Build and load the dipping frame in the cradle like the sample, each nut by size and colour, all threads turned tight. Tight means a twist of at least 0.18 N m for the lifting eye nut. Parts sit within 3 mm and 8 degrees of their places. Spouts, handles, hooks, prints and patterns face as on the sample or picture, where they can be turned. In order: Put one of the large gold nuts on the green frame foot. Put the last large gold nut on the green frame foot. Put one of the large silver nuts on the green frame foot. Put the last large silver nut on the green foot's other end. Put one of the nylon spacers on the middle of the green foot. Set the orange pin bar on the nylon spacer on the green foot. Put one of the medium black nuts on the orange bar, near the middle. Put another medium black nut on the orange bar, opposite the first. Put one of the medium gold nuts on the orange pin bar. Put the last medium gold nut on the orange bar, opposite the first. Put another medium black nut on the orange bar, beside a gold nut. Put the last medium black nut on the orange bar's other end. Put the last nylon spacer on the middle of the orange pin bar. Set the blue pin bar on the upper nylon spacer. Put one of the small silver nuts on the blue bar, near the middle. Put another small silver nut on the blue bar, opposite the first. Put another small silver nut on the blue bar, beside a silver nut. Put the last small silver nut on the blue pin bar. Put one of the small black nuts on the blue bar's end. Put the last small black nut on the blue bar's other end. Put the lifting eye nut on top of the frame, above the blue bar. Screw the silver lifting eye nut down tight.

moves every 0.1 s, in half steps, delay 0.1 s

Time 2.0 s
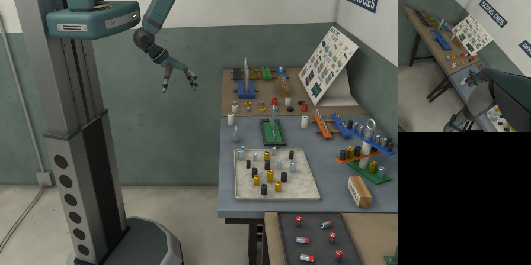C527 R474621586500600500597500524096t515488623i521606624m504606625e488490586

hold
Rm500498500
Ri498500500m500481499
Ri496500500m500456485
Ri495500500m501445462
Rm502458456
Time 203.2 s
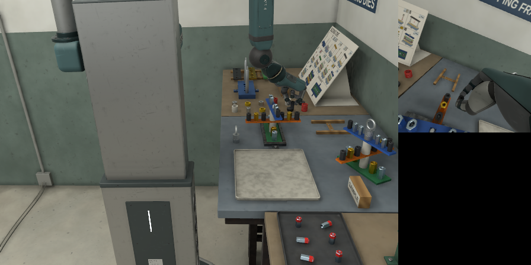C527 R577625561507593535598500482001t515534624i516558625m507544563e532489543

R460474600500476500500
R446488591500478500500
R445502572500482500500
R452508552500486500500
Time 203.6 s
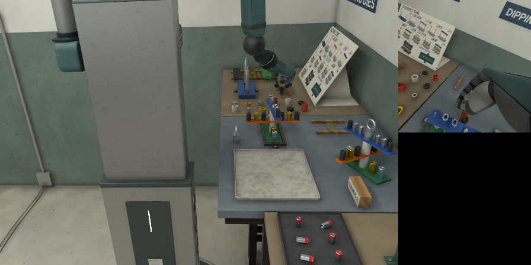C527 R569621580501593535600500498001t515534624i516558625m507544563e527486554

R465508531500490500500
R477506518
hold
hold
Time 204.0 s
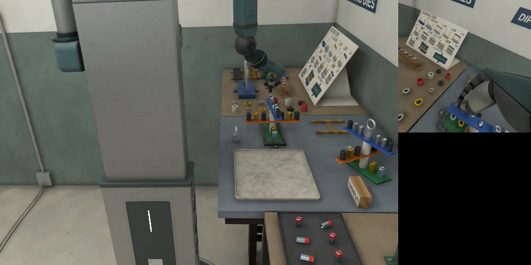C527 R562622585499593536600500504001t515534624i516558625m507544563e525487557

R499500503500500500500t502509497m500501499
hold
hold
hold
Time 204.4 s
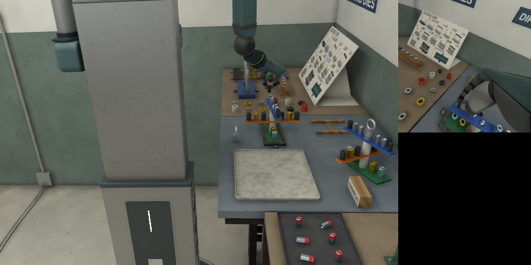C527 R562622585499593536600500504002t516534624i516558625m507545562e525487557

R503504501
R505508502
R505514502
R503516501
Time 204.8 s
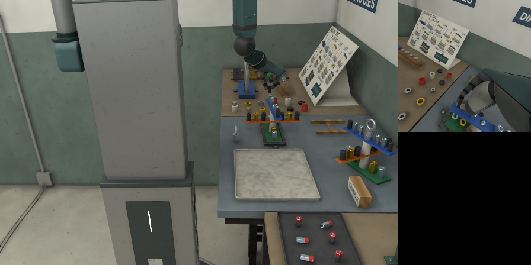C527 R563623586499593536600500504002t516534624i516558625m507545562e526488558

R499520498
R497522499
R498518501
R498514501
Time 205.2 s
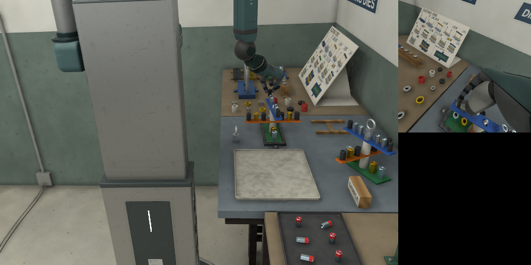C527 R563627586499593536600500504002t516535624i516558625m507545562e527491558

R497510499
R496510500
hold
hold
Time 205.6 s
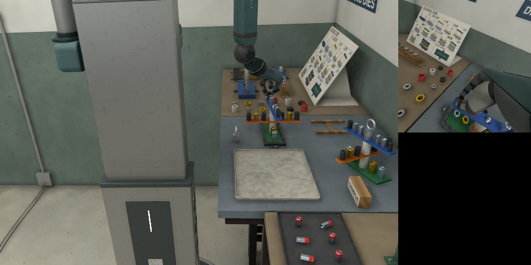C527 R562630586499593536600500504002t516535624i516558625m507545562e528494559

hold
Rt502507498i501494498m500500501
Rt501496502i500508502m499497512
Rt500477504i502527504m498504537
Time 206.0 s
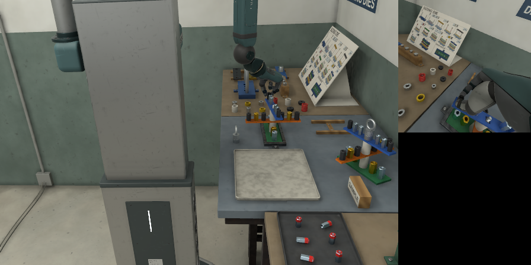C527 R562630586499593536600500504002t516534624i516558625m507545563e528494559

Rt499466502i505539501m498533557
Rt499462498i506531499m499557549
Rt500474496i506521496m501551526
Rt500484496i504512496
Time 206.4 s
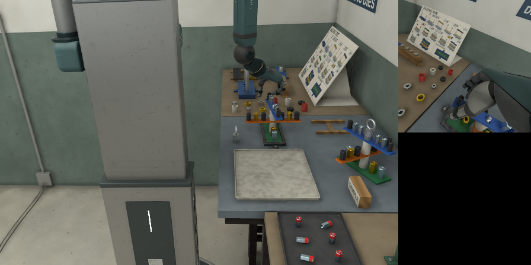C527 R562630586499593536600500504075t515499626i521596627m505582624e528494559

Rm501516500
Rt500496499
hold
hold
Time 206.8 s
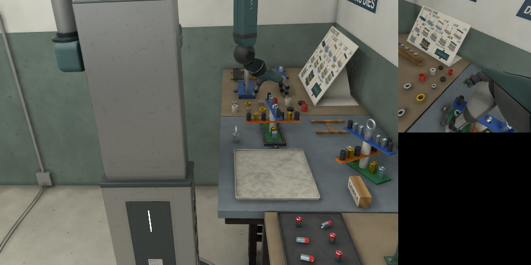C527 R562630586499593536600500504096t515488623i523601626m506604626e528494559

Rt500504502i500501500m500498500
Rt500517502i500491500m500489500
Rm500489500
Rt500512500i500491499m500489500
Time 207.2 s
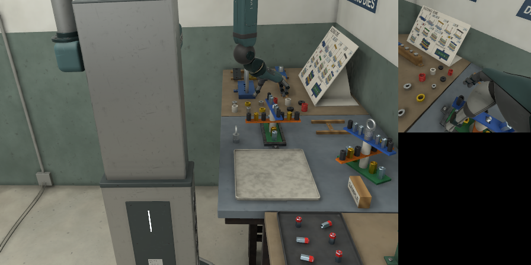C527 R562630586499593536600500504082t515499625i523593626m506597626e528494559

Ri501492499m501489500
Ri500490500m501488500
Rt500501498i500488500m500488500
Rt500509500i500488500m500488500
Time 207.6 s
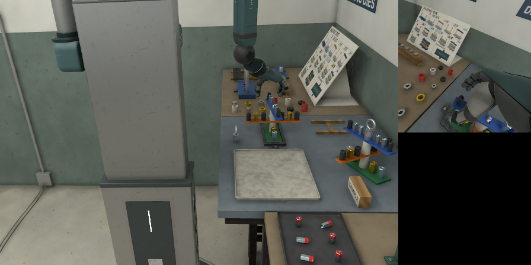C527 R562630586499593536600500504063t515505624i524582626m507583626e528494559

Rt500511500i500490500m500489500
Rt500511500i500495500m500494500
Rt500510500i500497500m500496500
Rt500501499i500497499m500497499
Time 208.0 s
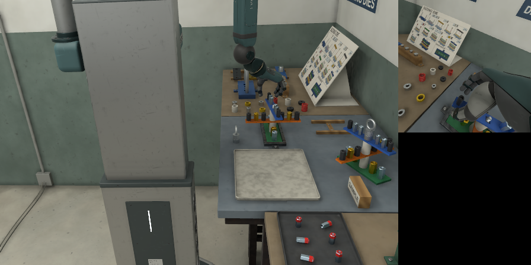C527 R562630586499593536600500504041t515517625i524573626m507574626e528494559

Rt499500500i500499500m500499500
Rt500501500i500499500m500499500
Rt500507500i500498500m500498500
Rt500501500i500501500m500500499
R500498500t500502500i500501500m500501500
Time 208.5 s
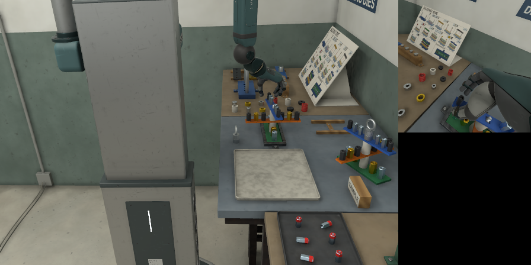C527 R562630586499593536600500504035t515521624i524571625m507571625e528494559

R499488498
R496472495
R479462480496496500500
R459460458490494497500
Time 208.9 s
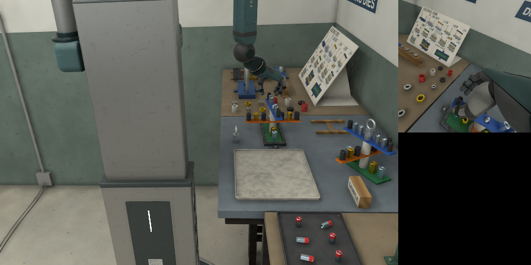C527 R562626585499593536600500504036t515521625i524572625m507572625e526489558

R441474440486490497500
R431494431483488496500
R429518431479484496500
R430534433479482496500
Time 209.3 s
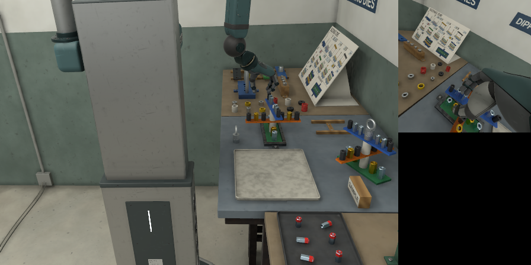C527 R549622572499597526599498512036t515521625i524572625m507572625e527486554

R433546434477482496500
R435554435478482498500
R439560438478484498500
R442564441480484497500
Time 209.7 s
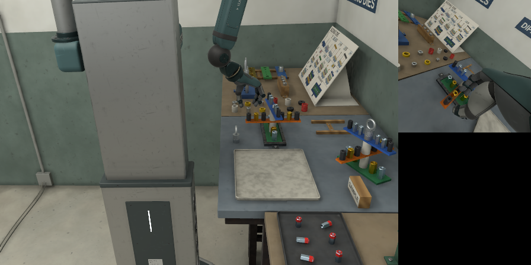C527 R536632558499600510597498525036t515521625i524572625m507572625e533498551

R454562454484488498500
R471556471491492499500
R488542486496498500500
R496528495
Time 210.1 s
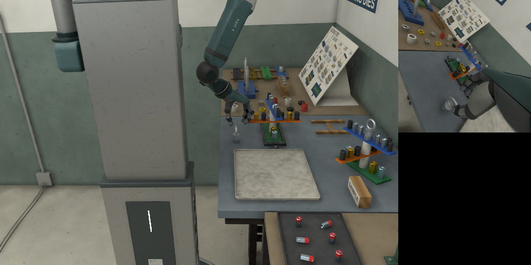C527 R527644550500600500595500533036t515521625i524572625m507572625e537513549

R500514500
hold
hold
hold
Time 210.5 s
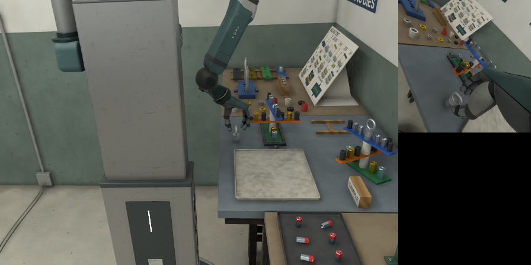C527 R527647550500600500595500532036t515521625i524572625m507572625e537514549

hold
R499514503500498500500
R500528504
R498534505500498500500
R498532505500498500500
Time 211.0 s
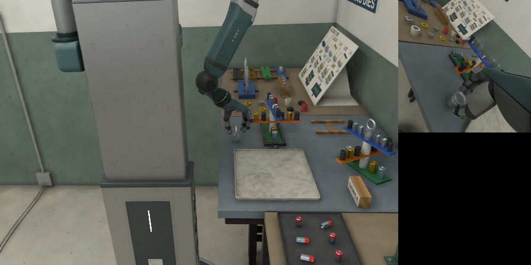C527 R527651550500600500594500533036t515521625i524572625m507572625e537519550

R498526505
R500520504500498500500
R499510503
hold
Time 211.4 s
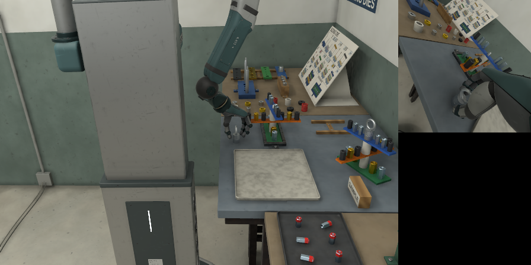C527 R527656551500600500594500535036t515521625i524572625m507572625e537523551

R500500500
hold
Rt500505500i500495500m500495500
hold
Rt500505500i500495500m500495500
Rt500505500i500495500m500495500
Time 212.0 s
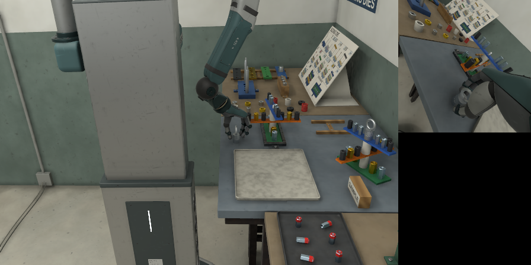C527 R527656551500600500594500535028t515525625i524568625m507568625e537523551

Rt500505500i500495500m500495500
Rt500505500i500495500m500495500
Rt500499500i500499500m500495500
Rt500505498i500498499m500498499
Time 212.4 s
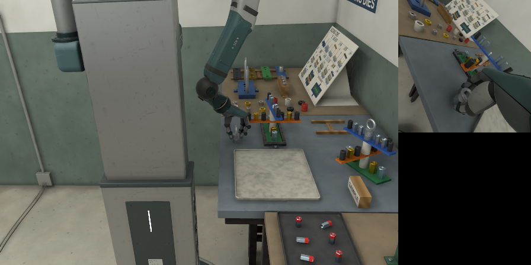C527 R527656551500600500594500535021t515528625i524564626m507563626e537523551

Rt500510497i499496499m500497498
Rt501512497i499496499
R500498500t501510498m500496498
R503482501i499495499
R507464501
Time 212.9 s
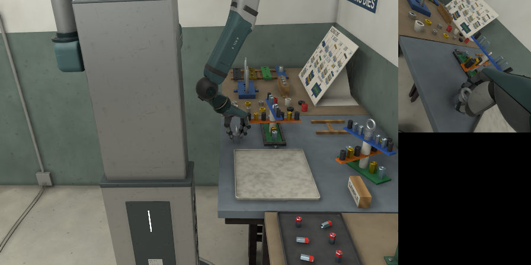C527 R527656551500600500594500535019t515529624i524564626m507564625e537522551

R520444507
R534432514t501510497m499495498
R548422522t501512497i499494498m499494498
R557418524500498500500t501513497i499493498
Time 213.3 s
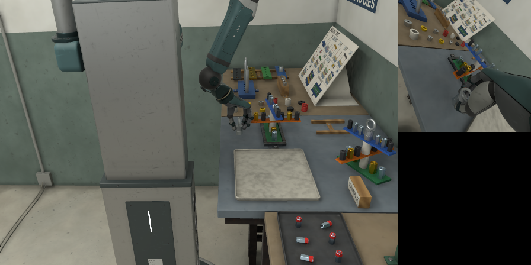C527 R531646553500600500594500535019t515529624i523563626m507563625e536511551

R567416527
R572422529
R582438534t501513496
R588456536
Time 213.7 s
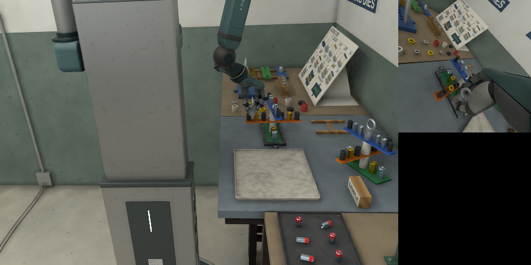C527 R546628559500600500594500535018t515530625i524563626m506563625e529486549

R580476533
R564490526
R541498516
R523500510
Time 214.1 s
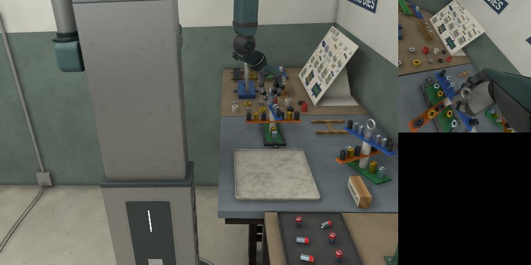C527 R561623565500600500594500535018t515530624i524563626m506563625e527483548

hold
hold
hold
hold
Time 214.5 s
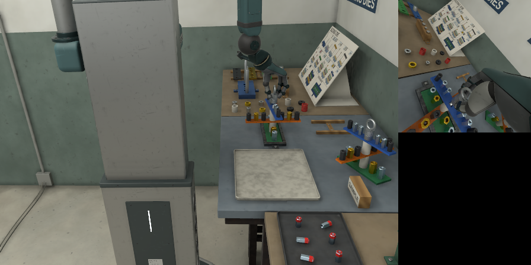C527 R563623566500600500593500535018t515530624i524563626m506563625e528483548

hold
R500504500
R498510501
R498512501
R497514499
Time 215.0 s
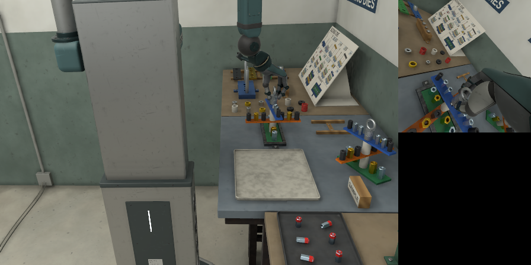C527 R563625566500600500593500536018t515530624i524563626m506563625e528485549

R499512498
R500512500
hold
hold
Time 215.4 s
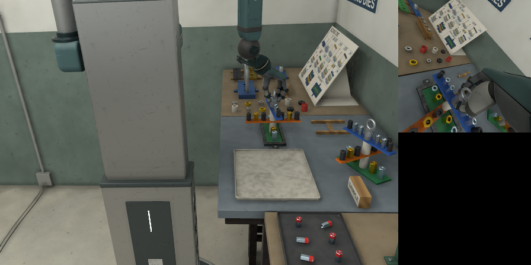C527 R563628566500600500593500535018t515530624i524563626m506563625e529487549

hold
Rt500506499i500496499m500497499
Rt500499500i500499500m500499500
Rt500498500i500502500m500502500
Rt500496500i499505500m500504500
Rt500490500i500511500m500511500
Rt500486500i500516499m500517499
R500500500t500489500i500511500m500512500
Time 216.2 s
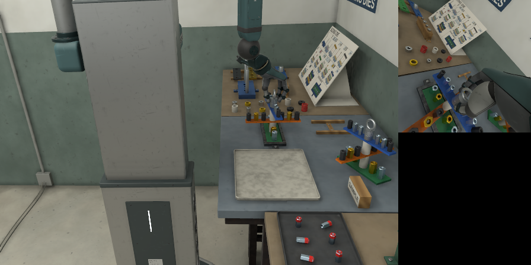C527 R562628566500600500593500535033t515523625i524571626m506571626e529487549

Rm500505500
hold
hold
hold
R500496500
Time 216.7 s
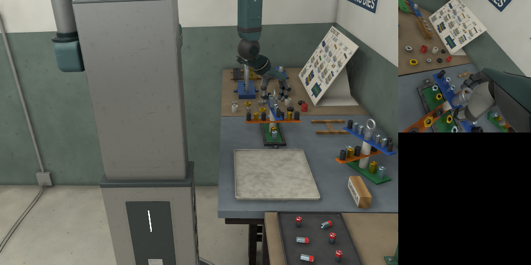C527 R562628566500600500593500535050t515514625i524580626m506579625e529487549

R500490500
R500482500
R503480503498498501500
R509484512
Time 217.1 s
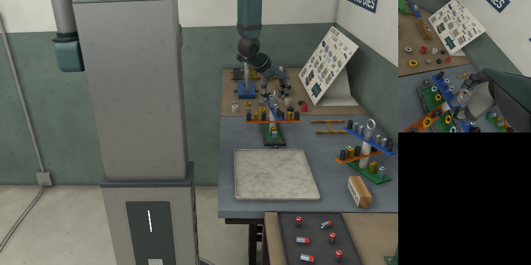C527 R563625566500600500593500536050t515514625i524580626m506579625e528485549

R513490516500498500500
R519496516500498500500
R518498512
hold
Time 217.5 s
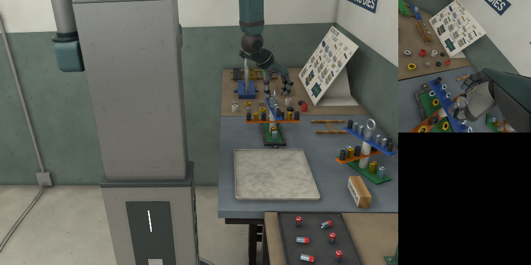C527 R566623569500600500593500537050t515514625i524580626m506579625e527484549

hold
hold
R509500518500496500500
R522502534500494500500
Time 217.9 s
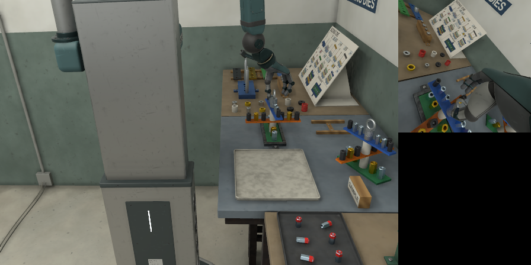C527 R567623570500600500592500538050t515514625i524580626m506579625e527484550

R536502526500498500500
R545500504500504500500
R542498477502508499500t499503500
R528498457502510499500
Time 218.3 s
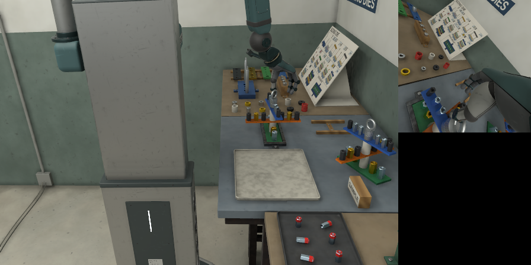C527 R575623572500600500593500537052t518513625i524580626m506579625e528486550

R500500451500510500500t497503500
R475502458500506500500t496500500
R454502482500500500500t496498500
R448502506500494500500t498497500
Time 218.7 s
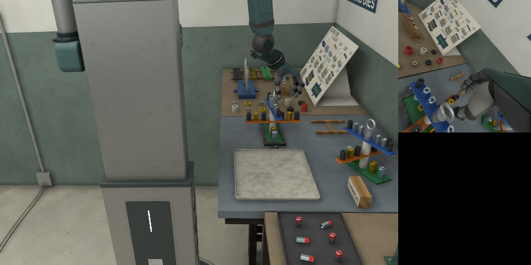C527 R572623564500600500595500532047t513518625i523580626m506579625e529484546

R461502531500490500500t500496500
R482502546500488500500t502496500
R508500546500490500500t504496500
R531500535t506498500
